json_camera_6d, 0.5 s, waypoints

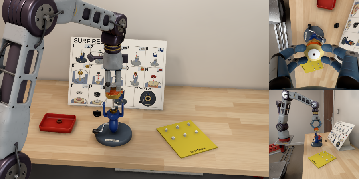R -79 -7 1484, -2 86 50, -6 -50 86, 37, tips 19 -27 130, 18 26 130, -18 26 130, -18 -26 130. Camera 952, 1 -87 -50
{"arm": {"position": [-0.079, -0.007, 1.484], "rotation": [-0.998, 0.012, -0.064, -0.061, -0.502, 0.862], "gripper": 0.037, "thumb": [0.019, -0.027, 0.130], "index": [0.018, 0.026, 0.130], "middle": [-0.018, 0.026, 0.130], "ring": [-0.018, -0.026, 0.130]}}

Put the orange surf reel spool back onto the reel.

{"arm": {"position": [-0.079, -0.001, 1.487], "rotation": [-0.998, 0.011, -0.064, -0.061, -0.503, 0.862], "gripper": 0.022, "thumb": [0.019, -0.025, 0.130], "index": [0.018, 0.022, 0.129], "middle": [-0.018, 0.022, 0.129], "ring": [-0.018, -0.022, 0.129]}}
